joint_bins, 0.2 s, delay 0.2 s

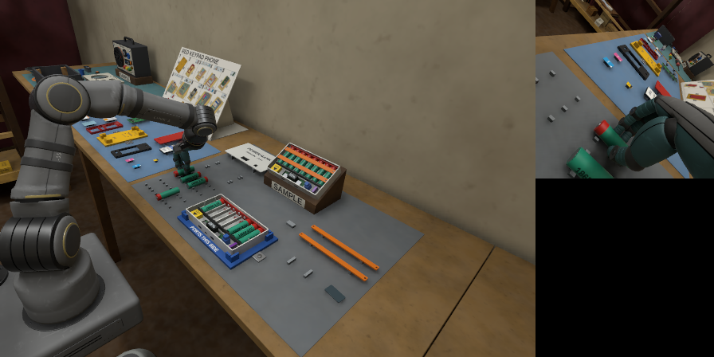R joints 126 -31 125 97 65 76 -110, 455 187 19, 0 0 -100, 0 100 0, 13, tips 13 26 104, 20 52 105, 5 51 106. Torso joints 417. Base. Camera 51 -585 508, 60 61 -52, 73 -68 6

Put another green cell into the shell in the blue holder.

108 137 112 136 113 112 156 0 128 128 128 128 128 128 128 128 128 128 128 128 128
